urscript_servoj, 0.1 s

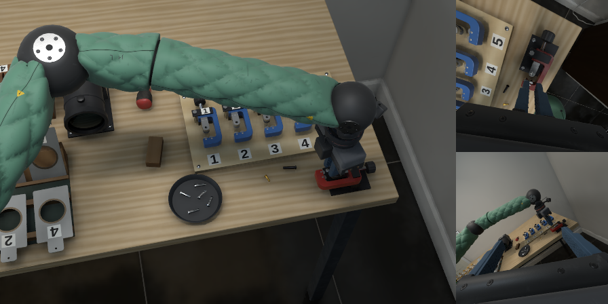R joints 26 74 -15 143 64 -25 -133, 599 -224 261, 67 74 -7, 67 -64 -37, 110. L joints 103 23 -106 80 -77 82 31, 896 35 76, 0 0 -100, -41 -91 0, 12. Torso joints 498. Camera 307 -236 1182, 36 34 -87, 70 -71 1
servoj([0.4607, 1.2945, -0.2678, 2.4925, 1.1164, -0.4317, -2.3249]) # right
rq_move(0) # right
servoj([1.7978, 0.4015, -1.8441, 1.4026, -1.3381, 1.4234, 0.5337]) # left
rq_move(228) # left
set_torso([0.498])

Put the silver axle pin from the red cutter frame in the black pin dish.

servoj([1.7921, 0.3949, -1.8448, 1.3886, -1.3401, 1.4220, 0.5267]) # left
